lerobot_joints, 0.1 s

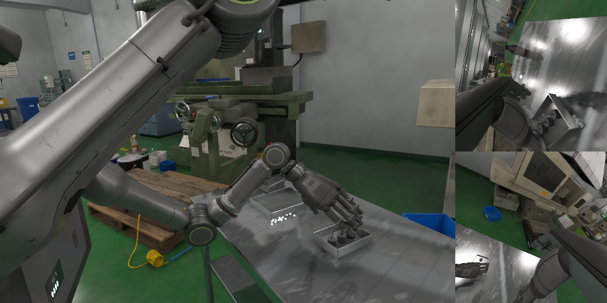R joints 124 12 31 14 -115 22, 710 -9 1427, 0 0 -100, 100 0 0, 114, tips 18 -13 147, 25 124 148, 5 125 149, -15 125 145, -33 123 122. L joints 46 12 94 36 -90 -63, 784 153 871, 55 12 -83, -22 98 -1, 114, tips 18 13 147, 25 -124 148, 5 -125 149, -15 -125 145, -33 -123 122. Torso joints 595. Camera 338 -490 1310, 22 93 -28, 97 -25 -7
{"right_j1.pos": 124.1, "right_j2.pos": 11.6, "right_j3.pos": 30.9, "right_j4.pos": 14.4, "right_j5.pos": -114.5, "right_j6.pos": 22.3, "right_grip.pos": 100, "right_thumb_x.pos": 17.7, "right_thumb_y.pos": -12.7, "right_thumb_z.pos": 147.0, "right_index_x.pos": 25.1, "right_index_y.pos": 124.1, "right_index_z.pos": 148.4, "right_middle_x.pos": 4.7, "right_middle_y.pos": 124.6, "right_middle_z.pos": 149.1, "right_ring_x.pos": -14.9, "right_ring_y.pos": 125.1, "right_ring_z.pos": 144.7, "right_little_x.pos": -33.4, "right_little_y.pos": 122.9, "right_little_z.pos": 122.4, "left_j1.pos": 45.7, "left_j2.pos": 12.0, "left_j3.pos": 93.9, "left_j4.pos": 36.4, "left_j5.pos": -89.8, "left_j6.pos": -63.4, "left_grip.pos": 100, "left_thumb_x.pos": 17.9, "left_thumb_y.pos": 12.6, "left_thumb_z.pos": 147.0, "left_index_x.pos": 25.1, "left_index_y.pos": -124.1, "left_index_z.pos": 148.4, "left_middle_x.pos": 4.8, "left_middle_y.pos": -124.5, "left_middle_z.pos": 149.1, "left_ring_x.pos": -14.9, "left_ring_y.pos": -125.1, "left_ring_z.pos": 144.7, "left_little_x.pos": -33.3, "left_little_y.pos": -123.0, "left_little_z.pos": 122.4, "t1.pos": 595.2}

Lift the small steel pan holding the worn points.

{"right_j1.pos": 124.1, "right_j2.pos": 11.6, "right_j3.pos": 30.9, "right_j4.pos": 14.4, "right_j5.pos": -114.5, "right_j6.pos": 22.4, "right_grip.pos": 100, "right_thumb_x.pos": 17.7, "right_thumb_y.pos": -12.6, "right_thumb_z.pos": 147.0, "right_index_x.pos": 25.1, "right_index_y.pos": 124.1, "right_index_z.pos": 148.4, "right_middle_x.pos": 4.7, "right_middle_y.pos": 124.6, "right_middle_z.pos": 149.1, "right_ring_x.pos": -14.9, "right_ring_y.pos": 125.1, "right_ring_z.pos": 144.7, "right_little_x.pos": -33.4, "right_little_y.pos": 122.9, "right_little_z.pos": 122.4, "left_j1.pos": 45.3, "left_j2.pos": 11.4, "left_j3.pos": 93.6, "left_j4.pos": 35.9, "left_j5.pos": -88.9, "left_j6.pos": -64.8, "left_grip.pos": 100, "left_thumb_x.pos": 17.9, "left_thumb_y.pos": 12.6, "left_thumb_z.pos": 147.0, "left_index_x.pos": 25.1, "left_index_y.pos": -124.1, "left_index_z.pos": 148.4, "left_middle_x.pos": 4.8, "left_middle_y.pos": -124.5, "left_middle_z.pos": 149.1, "left_ring_x.pos": -14.9, "left_ring_y.pos": -125.1, "left_ring_z.pos": 144.7, "left_little_x.pos": -33.3, "left_little_y.pos": -123.0, "left_little_z.pos": 122.4, "t1.pos": 595.2}
